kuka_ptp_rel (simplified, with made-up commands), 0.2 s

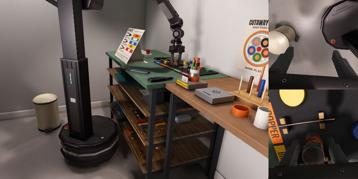R joints 28 81 -79 57 -41 18 31, 255 -674 890, 0 0 -100, 67 -74 0, 52. L joints 72 81 -117 134 -56 -32 103, 228 279 979, 0 0 -100, -50 -87 0, 75. Torso joints 928. Base. Camera -1189 -924 1187, 87 36 -35, 39 -92 2

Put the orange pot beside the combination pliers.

R: PTP_REL {A1 0.02, A2 -0.01, A3 0.01, A4 0.04, A5 -0.02, A6 -0.05, A7 0.02}
R: GRIP(49.2)
